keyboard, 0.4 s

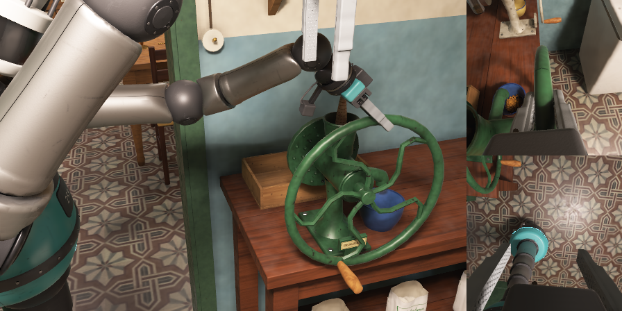R 109 160 559, 0 100 0, 25 0 -97, 80. L 290 370 837, 69 70 19, 25 1 -97, 20. Camera 743, -2 46 89, 100 3 0

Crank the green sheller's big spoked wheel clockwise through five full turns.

L> a5 f5 s1 z26
